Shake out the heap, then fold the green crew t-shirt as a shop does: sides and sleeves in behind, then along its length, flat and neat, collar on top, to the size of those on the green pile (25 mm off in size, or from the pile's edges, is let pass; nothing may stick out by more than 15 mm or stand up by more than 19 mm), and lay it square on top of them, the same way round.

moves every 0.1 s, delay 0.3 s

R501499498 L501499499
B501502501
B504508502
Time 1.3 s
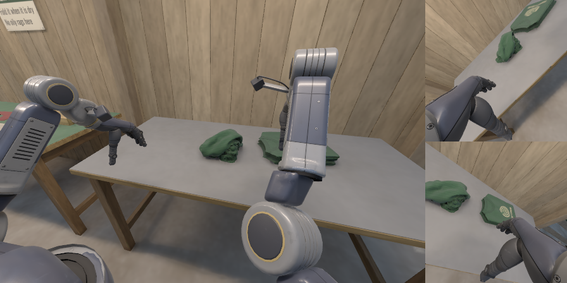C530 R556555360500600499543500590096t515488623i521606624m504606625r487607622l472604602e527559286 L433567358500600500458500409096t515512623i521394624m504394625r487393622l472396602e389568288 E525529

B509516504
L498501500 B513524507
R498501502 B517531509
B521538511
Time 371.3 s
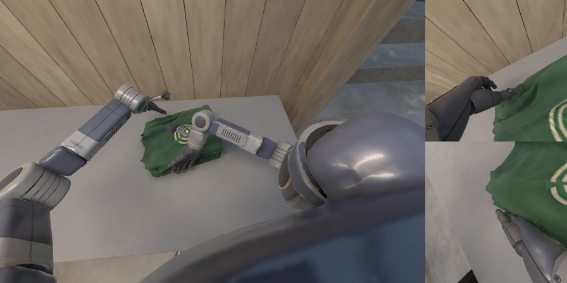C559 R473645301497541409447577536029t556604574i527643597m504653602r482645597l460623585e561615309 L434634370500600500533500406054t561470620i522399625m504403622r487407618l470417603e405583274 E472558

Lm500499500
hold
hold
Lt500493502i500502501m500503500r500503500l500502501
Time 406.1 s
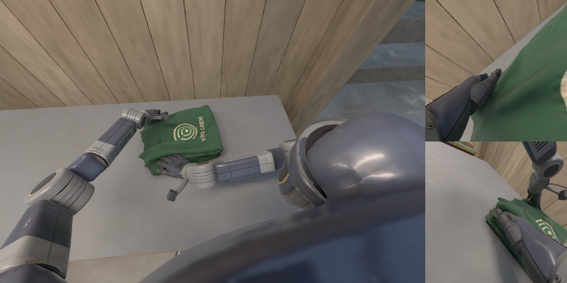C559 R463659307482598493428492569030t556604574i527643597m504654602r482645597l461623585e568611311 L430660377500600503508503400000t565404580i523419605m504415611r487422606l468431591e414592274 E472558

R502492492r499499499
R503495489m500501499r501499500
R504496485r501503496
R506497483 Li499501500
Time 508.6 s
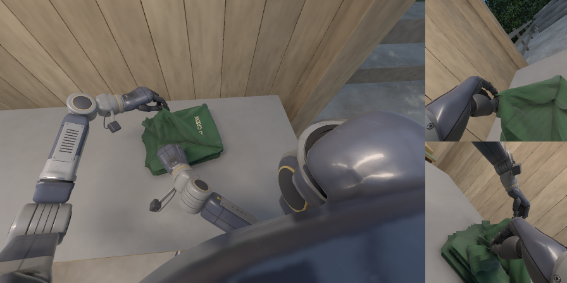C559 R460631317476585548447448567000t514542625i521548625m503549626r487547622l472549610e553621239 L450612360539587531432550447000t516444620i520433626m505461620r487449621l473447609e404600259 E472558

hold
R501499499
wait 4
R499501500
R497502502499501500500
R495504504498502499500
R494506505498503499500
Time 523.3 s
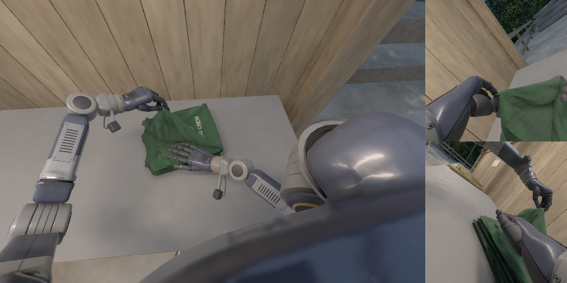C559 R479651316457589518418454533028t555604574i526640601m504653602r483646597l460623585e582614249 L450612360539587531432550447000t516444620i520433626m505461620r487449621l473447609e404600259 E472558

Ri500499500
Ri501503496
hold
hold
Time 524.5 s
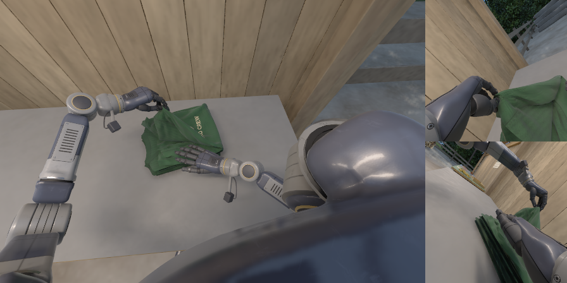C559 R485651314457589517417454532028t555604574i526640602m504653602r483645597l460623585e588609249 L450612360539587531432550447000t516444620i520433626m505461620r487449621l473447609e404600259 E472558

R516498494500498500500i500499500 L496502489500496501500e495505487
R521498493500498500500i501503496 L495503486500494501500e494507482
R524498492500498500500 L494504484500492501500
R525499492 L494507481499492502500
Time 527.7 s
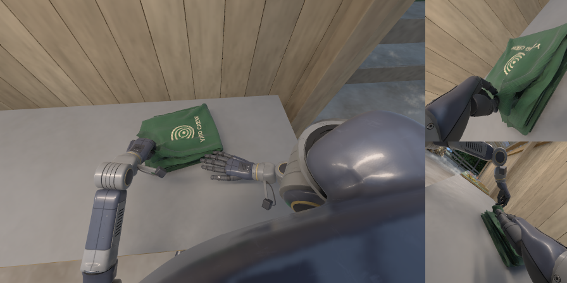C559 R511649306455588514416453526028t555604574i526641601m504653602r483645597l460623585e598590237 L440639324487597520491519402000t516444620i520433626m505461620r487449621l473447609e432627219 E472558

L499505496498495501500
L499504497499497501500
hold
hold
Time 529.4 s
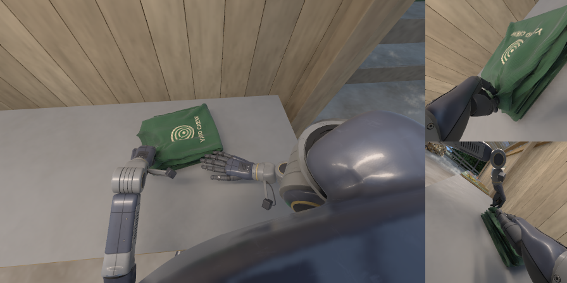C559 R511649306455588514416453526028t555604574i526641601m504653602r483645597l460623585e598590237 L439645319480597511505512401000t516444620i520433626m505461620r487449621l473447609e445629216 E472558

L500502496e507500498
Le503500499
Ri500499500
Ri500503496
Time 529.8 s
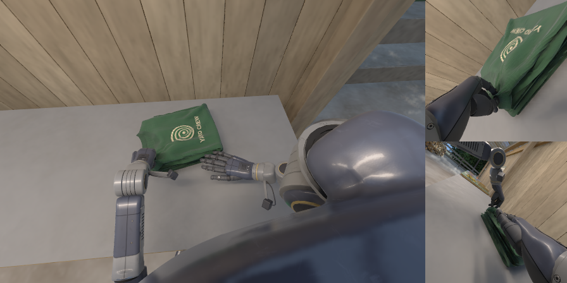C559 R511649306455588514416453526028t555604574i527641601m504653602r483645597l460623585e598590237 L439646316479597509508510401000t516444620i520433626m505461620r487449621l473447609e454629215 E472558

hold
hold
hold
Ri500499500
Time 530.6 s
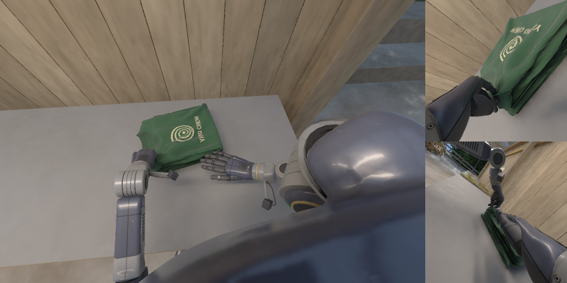C559 R511649306455588514416453526028t555604574i526639602m504653602r483645597l460623585e598590237 L439647316479597508508510401000t516444620i520433626m505461620r487449621l473447609e455629214 E472558

Ri500499500 L499502502500500501500
L499503503
Ri501503496 L499503504
L499503504
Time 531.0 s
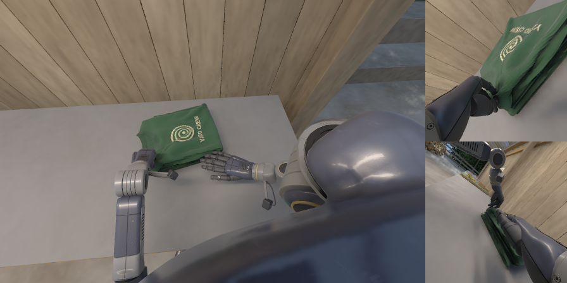C559 R511649306455588514416453526029t555604574i526641600m504653602r483645597l460623585e598590237 L439647316479597508508510401000t516444620i520433626m505461620r487449621l473447609e454629215 E472558

L500503502
L500501501
L500500500
Ri500503496
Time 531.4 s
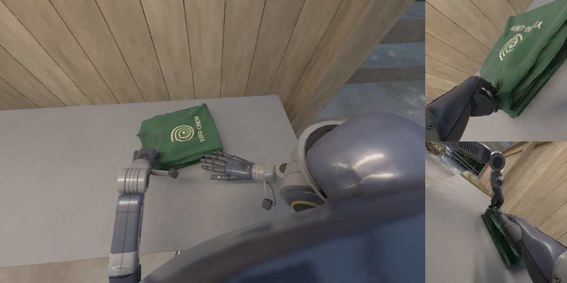C559 R511649306455588514416453526028t555604574i527640601m504653602r483645597l460623585e598590237 L439649318478597508508510401000t516444620i520433626m505461620r487449621l473447609e448629216 E472558

L499500499
hold
Lt503479486
L500499499t502489493i500518495m499495502r500497501l499497501
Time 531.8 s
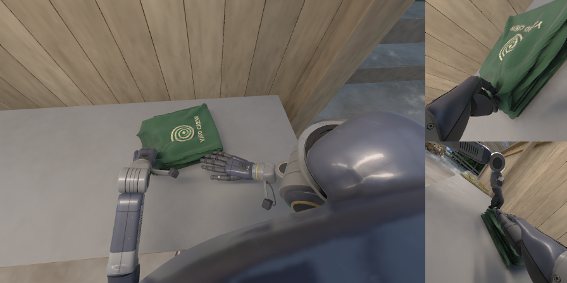C559 R511649306455588514416453526028t555604574i526640601m504653602r483645597l460623585e598590237 L439649319478597508508510401000t516444620i520433626m505461620r487449621l473447609e447629216 E472558

Lt500510502i500509498m499484505r500491501l499491501
L500498499t499522504i500503499m499477505r501492500l500488500
L500497499t499527505i500502500m499485503r500492499
L500496499t499525503m500491501r500494500l501494500
L500495499t499510501m501493500l500497500
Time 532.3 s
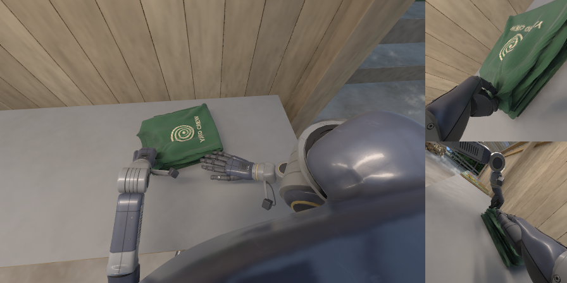C559 R511649306455588514416453526028t555604574i526640601m504653602r483645597l460623585e598590237 L439649318478597508508510401000t516446620i521434626m504456622r487445622l472444610e447629216 E472558

L499493499t500501500m501495501
L499491499t500497500r500499500
L499491499502501499500
L499491498504503499500
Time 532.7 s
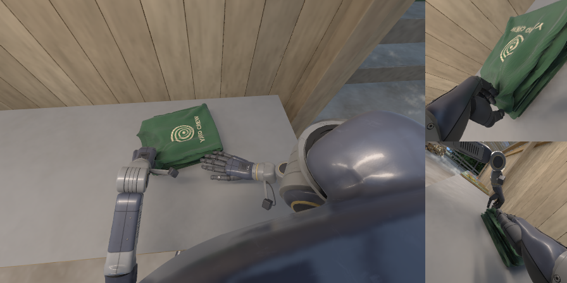C559 R511649306455588514416453526028t555604574i526640601m504653602r483645597l460623585e598590237 L439647318478597508508510401022t515474624i521436626m504439625r487436622l473434609e444629217 E472558

L498488497506505499500
L497486497508506498500e555496494
L496491497510507496500e554492494
L494497496511508496500e543490492
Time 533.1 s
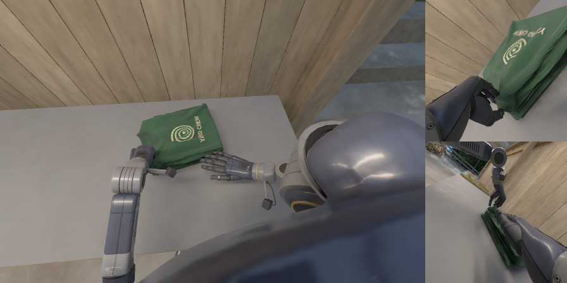C559 R511649306455588514416453526028t555604574i526640601m504653602r483645597l460623585e598590237 L439643318479597511506513401020t515471624i521436626m504436626r487435622l472433609e446629216 E472558

L492500495512508496500i500500499
L491501494512508495500
L491501494512508495500
L492501495512507495500
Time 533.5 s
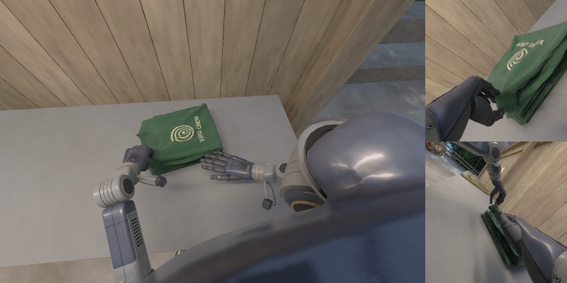C559 R511649306455588514416453526028t555604574i526640601m504653602r483645597l460623585e598590237 L437640318486595527497527404020t515471624i521436626m504436626r487435622l472433609e468626213 E472558

L492501495512507495500m500500499
L491501494512508495500
L491500494512508495500m499500500
L490500495512508495500i500501500
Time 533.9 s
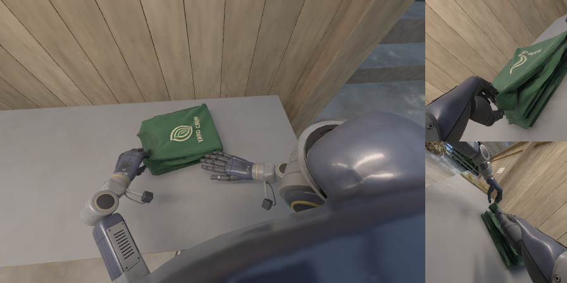C559 R511649306455588514416453526028t555604574i526641601m504653602r483645597l460623585e598590237 L434640316497589545489544411020t515471624i521435625m504436626r487435622l472433609e473624211 E472558

L490501495512508495500
L490501494511508495500m500499500
Ri500499500 L490501494510507495500i500501500
Ri500503496 L491501495509506496500
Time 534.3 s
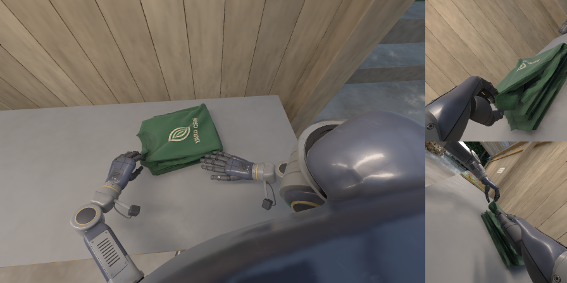C559 R511649306455588514416453526028t555604574i526641601m504653602r483645597l460623585e598590237 L430640315510579560483561422020t515471624i521435625m504436625r487435622l472433609e472625212 E472558

L493501496507504497500
L496500497505503498500
Lm501499501
hold
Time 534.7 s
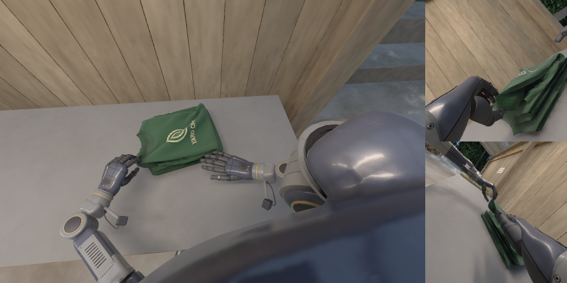C559 R511649306455588514416453526028t555604574i526639603m504653602r483645597l460623585e598590237 L427640313522568570480573435021t515471624i521435625m503436625r487435622l472433609e467627215 E472558

Li499502500
Ri500499500
Ri501503496
L499500499i500502500
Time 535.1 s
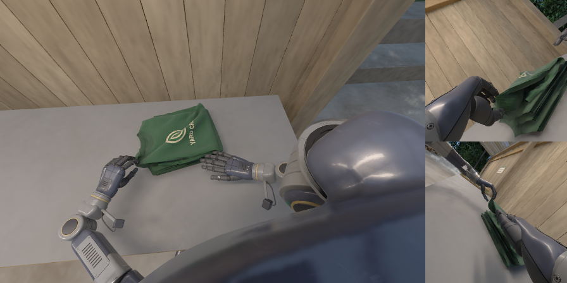C559 R511649306455588514416453526028t555604574i526641601m504653602r483645597l460623585e598590237 L426640313525565572479576439021t515471624i521435625m504435626r487435622l472433609e465627215 E472558

Lm500501500
hold
L500499499
Ri500499500 Li500501499m500499500
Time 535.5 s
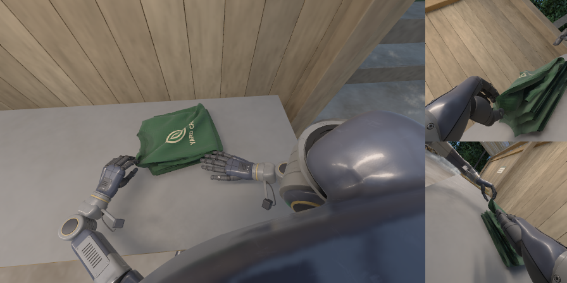C559 R511649306455588514416453526028t555604574i527640601m504653602r483645597l460623585e598590237 L426640313525565572479576439020t515471624i521436626m504435626r487435622l472433609e465627215 E472558

Ri500503496
hold
hold
Lm499499500
Ri500499500
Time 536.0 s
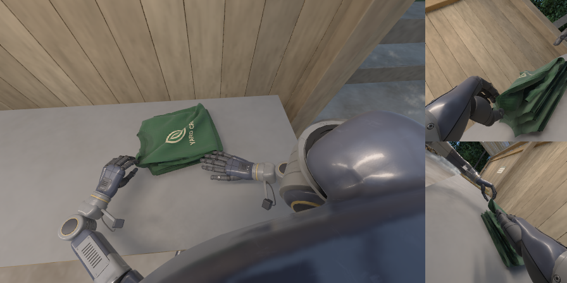C559 R511649306455588514416453526028t555604574i526640602m504653602r483645597l460623585e598590237 L426640312525565572479576439020t515471624i521436625m504436625r487435622l472433609e465627215 E472558

Ri500503496
hold
hold
Li500500499
Ri500499500
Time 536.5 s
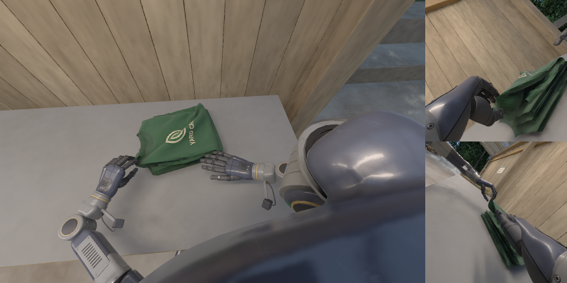C559 R511649306455588514416453526028t555604574i526639602m504653602r483645597l460623585e598590237 L426640312525565572479576439020t515471624i521436625m503436625r487435622l472433609e465627215 E472558

Ri501502497 Lm501499501
Ri501503496 Li500501500
hold
hold
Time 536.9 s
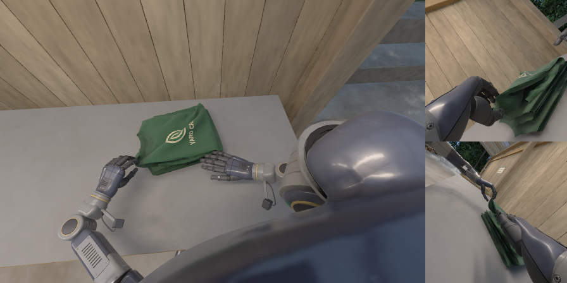C559 R511649306455588514416453526028t555604574i526639602m504653602r483645597l460623585e598590237 L426640312525565572479576439020t515471624i521435625m503436625r487435622l472433609e465627215 E472558

Li500502500
hold
Ri500503496
hold
Li500501500m500500499
hold
hold
hold
hold
Lm499500501
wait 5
Lm501500500
hold
hold
Lm500499500
hold
hold
hold
hold
Li499501499
hold
hold
hold
hold
Li500501500
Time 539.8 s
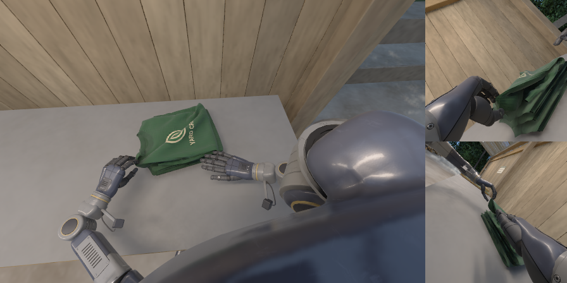C559 R511649306455588514416453526028t555604574i526641601m504653602r483645597l460623585e598590237 L426640312525565572479576439020t515471624i520436625m504436625r487435622l472433609e465627215 E472558

Ri500499500
Ri500503496
hold
Li501501500
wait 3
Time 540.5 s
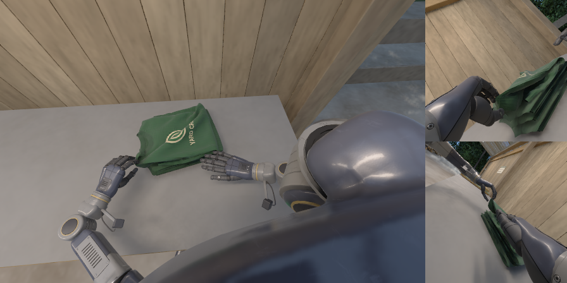C559 R511649306455588514416453526028t555604574i526641601m504653602r483645597l460623585e598590237 L426640312525565572479576439020t515471624i521436625m504436625r487435622l472433609e465627215 E472558

Ri500499500
Ri501503496
Li499501500
hold
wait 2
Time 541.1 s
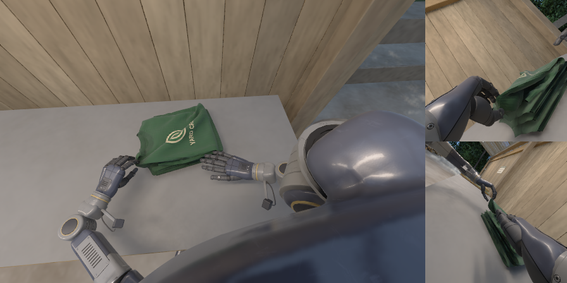C559 R511649306455588514416453526028t555604574i526640602m504653602r483645597l460623585e598590237 L426640312525565572479576439020t515471624i522436625m504436625r487435622l472433609e465627215 E472558

Ri500499500
Ri500503496
hold
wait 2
Ri500499500
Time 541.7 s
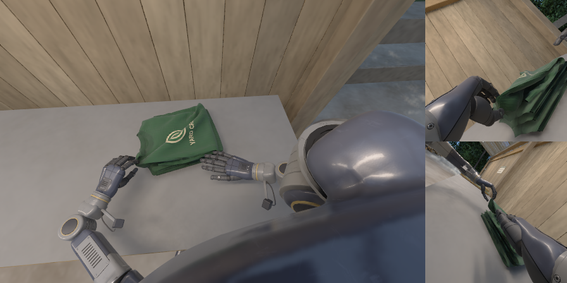C559 R511649306455588514416453526028t555604574i526639602m504653602r483645597l460623585e598590237 L426640312525565572479576439020t515471624i521436626m504436625r487435622l472433609e465627215 E472558

Ri500503496
Lm499500501
hold
hold
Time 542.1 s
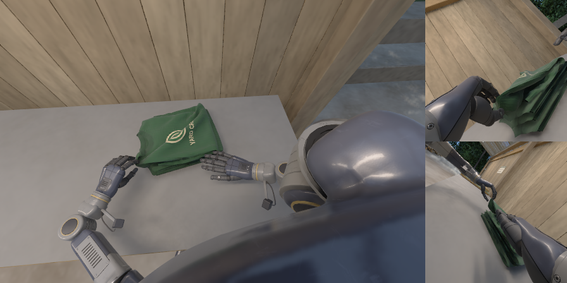C559 R511649306455588514416453526028t555604574i526639602m504653602r483645597l460623585e598590237 L426640312525565572479576439020t515471624i521436626m504436625r487435622l472433609e465627215 E472558

Ri500499500 Li500500499
Ri501502497 Lm501500500
Ri501503496
hold
Li500501500
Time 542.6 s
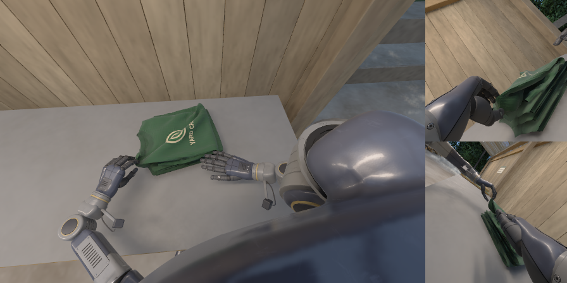C559 R511649306455588514416453526028t555604574i526640601m504653602r483645597l460623585e598590237 L426640312525565572479576439020t515471624i521436625m503436626r487435622l472433609e465627215 E472558

hold
Lm500499499
Ri500503496
Li500501500
hold
hold
Li500501500
hold
Lm500500501
Li500501500
hold
hold
hold
Li500501500
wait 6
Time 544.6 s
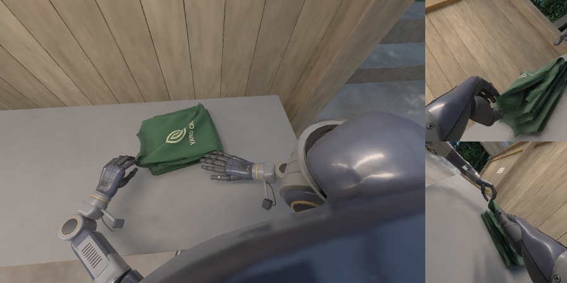C559 R511649306455588514416453526028t555604574i526641601m504653602r483645597l460623585e598590237 L426640312525565572479576439020t515471624i521436626m504436625r487435622l472433609e465627215 E472558

hold
hold
Lm500500499
hold
Li500500499
hold
Lm500500501
hold
Ri500499500
Ri500503496 Lm500499500
Li499501500
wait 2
Li500501500
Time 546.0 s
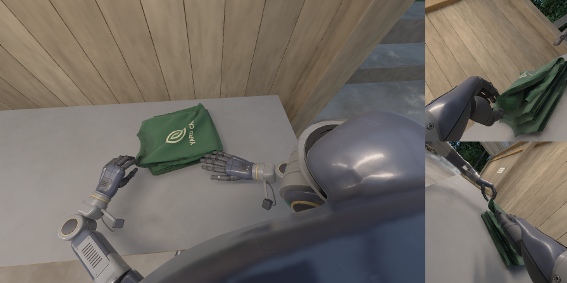C559 R511649306455588514416453526028t555604574i526639602m504653602r483645597l460623585e598590237 L426640312525565572479576439020t515471624i521436625m504436625r487435622l472433609e465627215 E472558

hold
Ri500499500
Ri501503496 Li500501500
hold
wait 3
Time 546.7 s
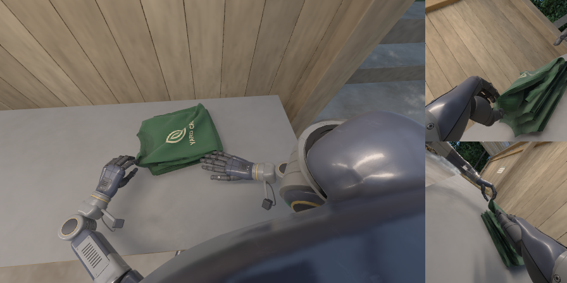C559 R511649306455588514416453526028t555604574i526639602m504653602r483645597l460623585e598590237 L426640312525565572479576439020t515471624i521436625m504435625r487435622l472433609e465627215 E472558

Ri500499500
Ri500503496 Li501500500
hold
Lm500500501
hold
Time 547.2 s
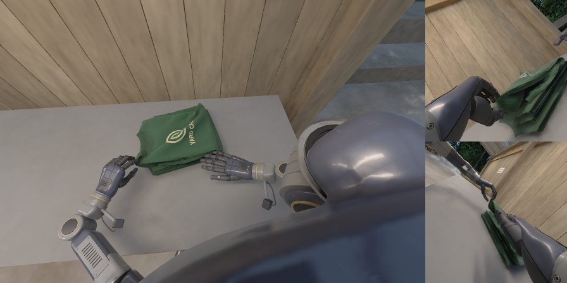C559 R511649306455588514416453526028t555604574i526639602m504653602r483645597l460623585e598590237 L426640312525565572479576439020t515471624i521436625m504435625r487435622l472433609e465627215 E472558

Ri500499500 Lm500501500
Ri500503496 Li499501500m500500499
hold
hold
Ri501503496
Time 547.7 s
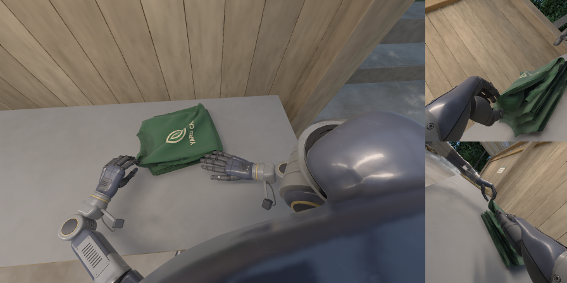C559 R511649306455588514416453526028t555604574i526640601m504653602r483645597l460623585e598590237 L426640312525565572479576439020t515471624i522436626m504436626r487435622l472433609e465627215 E472558

Rt507496503i500499501m500499501
Rt522473517i498489510m500490509r500496504l500500501
Rt517444535i496479517m500474518r502487512l503497505 Lm500500501
Rt487419545i496473518m500468518r504473520l507490512
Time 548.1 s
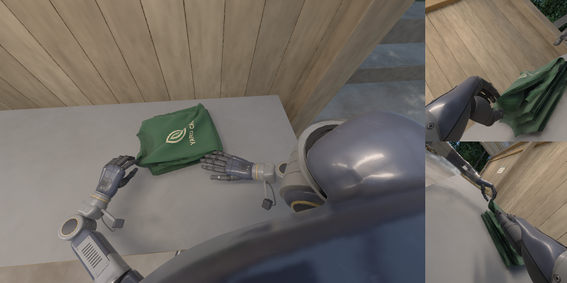C559 R511649306455588514416453526029t556604574i526641601m504653602r483645597l460623585e598590237 L426640312525565572479576439020t515471624i521436626m504436625r487435622l472433609e465627215 E472558

Rt442411532i497479511m500470512r504476516l510484515 Li500500499
Rt448441515i498487506m500481506r503478511l508489510
Rt464468499m500488502r501487505
Rt487488497i500498501l502496503
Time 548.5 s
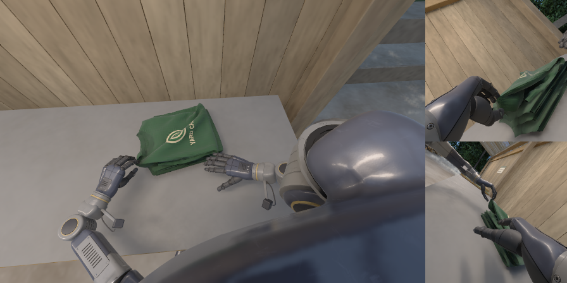C559 R511649306455588514416453526069t565535618i522614621m504623622r486624614l465616593e598590237 L426640312525565572479576439020t515471624i521436626m504436626r487435622l472433609e465627215 E472558

Rt493495498
Rr500499500 Li500500501
hold
Lm500500499
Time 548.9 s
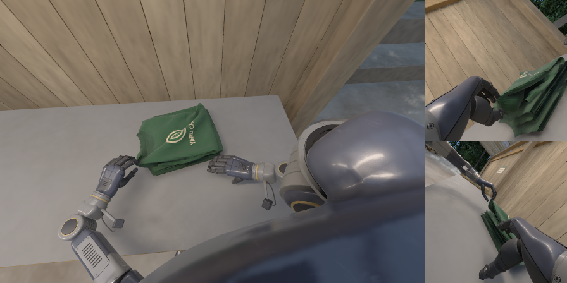C559 R511649306455588514416453526096t517489623i521606624m504607625r487608621l471606601e598590237 L426640312525565572479576439020t515471624i521436625m504436626r487435622l472433609e465627215 E472558

R498497502500501500500
R496493509500504499500e497505500 L500500500498498501500
R492487518499506498500e492514501 L501500500496497502500
R489481526498509496500e493518509 L502500500494496502500
R486477531498512495500e495521519 L503501501492495503500
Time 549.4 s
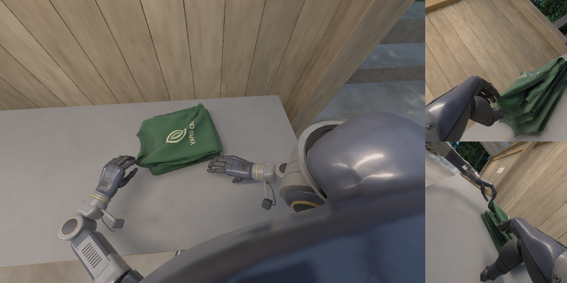C559 R510649307455588514416453527096t515488623i521606624m504607625r487607621l472605602e598590237 L426640312525565572479576439020t515471624i521435626m504436625r487435622l472433609e465627215 E472558

R484476534498514496500e485530520 L503501502491494504500
R484479534497515495500e468541516 L503501502490493504500
R485485532497516494500e456544514 L503501502490493504500
R486492529497516494500e452541516 L503501502490493504500
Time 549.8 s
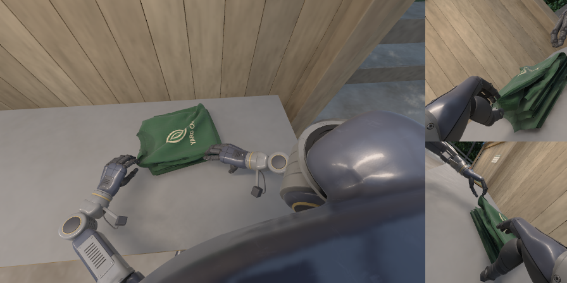C559 R506641318463591517417459539096t515488623i521606624m504607625r487607621l472605602e595598241 L426641313518572567480570431020t515471624i521435626m504436625r487435622l472433609e468626214 E472558

R487497526496516494500 L503501501490493504500
R487500524495516494500 L503501502490493504500
R487500523495516494500 L503501502490493504500
R487500522495515494500 L503501502489493504500
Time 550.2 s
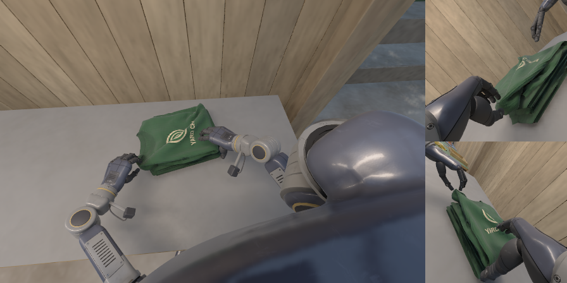C559 R499635332474594520426467558096t515488623i521606624m504607625r487607621l472605602e578616249 L427642314507582556485557419020t515471624i521436626m504436625r487435622l472433609e471625212 E472558

R487500521496515494500 L503501502489493504500
R488501519496515494500 L503501502490493504500
R489501517495515494500 L503502501490494504500
R491502515495515494500 L503502501490494505500
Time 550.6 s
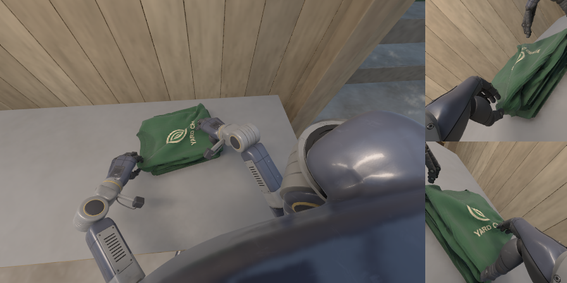C559 R494635343487598517440479577096t515488623i521606624m504607625r487607621l472605602e557627259 L428643314496590542491542410020t515471624i521436626m504436625r487435622l472433609e471625211 E472558

R492503513495515494500 L503502502490493505500
R493503511496513494500 L503501502490493504500
R495503508497511495500 L502501502491494503500
R497507505498508497500 L502501501493495503500
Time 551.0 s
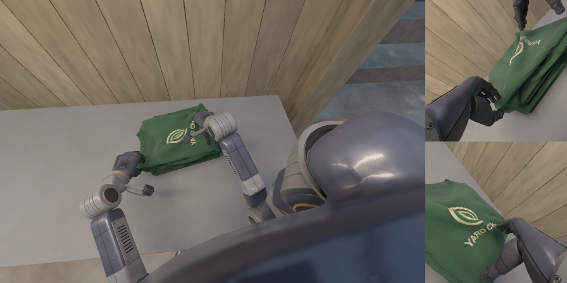C559 R490636351499599510458490590096t515488623i521606624m504607625r487607621l472605602e539629268 L429644315487595527498527404020t515471624i521436626m504436625r487435622l472433609e467626211 E472558

R499514502499504499500 L502501500495496502500
R501514500 L502500500496498501500
R501507500 L501500500498499501500
R500502500
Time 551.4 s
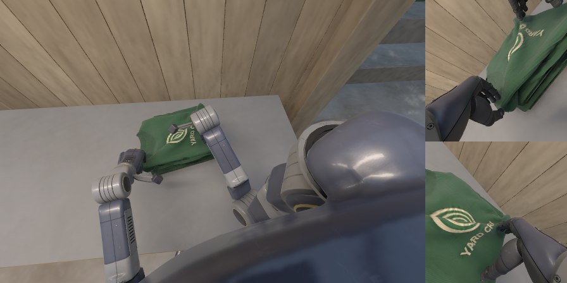C559 R488638354508600504474498596096t515488623i521606624m504607625r487607621l472605602e529628272 L430645315480597513506514401020t515471624i521436626m504436625r487435622l472433609e456628214 E472558

hold
hold
hold
R501499499
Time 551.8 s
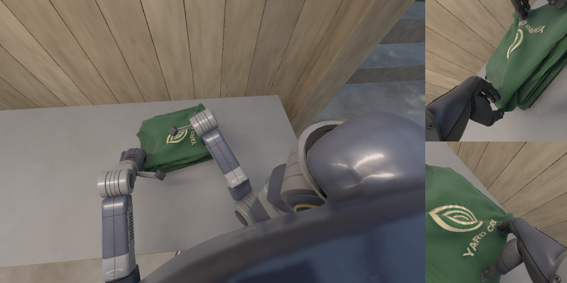C559 R487642355508600504474498597096t515488623i521606624m504607625r487607621l472605602e531628272 L430645316478597509508511401020t515471624i521436626m504436625r487435622l472433609e451629215 E472558

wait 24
R500501499 L501497499
R500502499 L501495499
R500504499 L500493499
R500506499 L500492499
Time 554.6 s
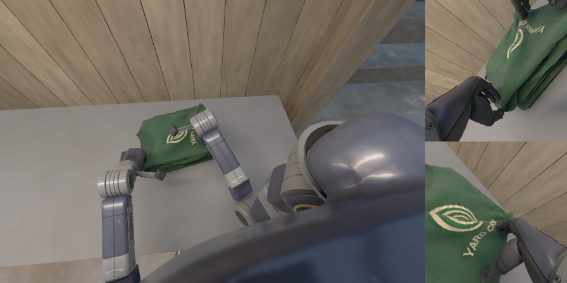C559 R487643355508600504474498597096t515488623i521606624m504607625r487607621l472605602e531628272 L430645316478597509508511401020t515471624i521436626m504436625r487435622l472433609e451629215 E472558

R500507499 L501491498
R500507499 L501491498
R500507499 L501491499
R500506499 L501491499500500499500e484499504
